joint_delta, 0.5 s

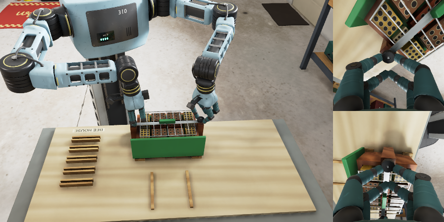R joints 87 32 -93 110 -95 79 97, 421 -42 988, 4 11 -99, -95 32 0, 15, tips 18 -16 130, 19 15 130, -19 5 126, -19 -5 126. L joints 91 36 -98 88 -91 88 -109, 513 181 987, -4 10 -99, -95 -32 1, 17, tips 19 17 130, 19 -17 131, -19 -5 126, -19 4 126. Torso joints 760. Base. Camera 1101 -291 1681, -65 35 -67, 47 88 0

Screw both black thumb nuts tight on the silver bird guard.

R501505500505502502495513t500493501i500508500m500510502r500490502 L500500499500491495394485t499471484i500542471m500527480r500474480 B500500500
